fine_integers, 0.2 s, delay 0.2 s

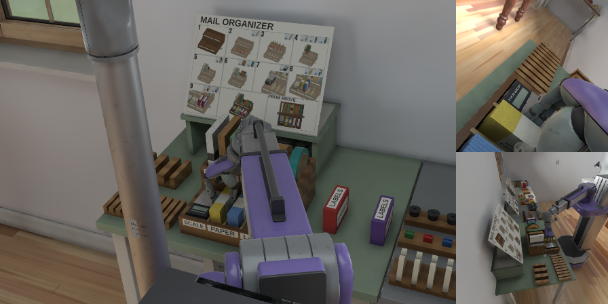R 545 362 869, -1 -8 -100, -2 100 -8, 28, tips 16 25 122, 24 68 123, 6 68 123, -8 29 65, -17 31 57. Base. Camera -569 -230 1822, 75 38 -54, 41 -91 -7
54547,36167,86901,307,-31310,1320,2786,1554,2540,12247,2367,6838,12312,615,6814,12343,-782,2872,6474,-1712,3116,5666,0,0,0

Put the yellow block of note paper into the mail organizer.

54533,36155,87720,311,-31308,1327,3549,1539,2116,12219,2367,7421,12308,614,7401,12339,-769,2869,6551,-1669,3121,5715,1,-7,0
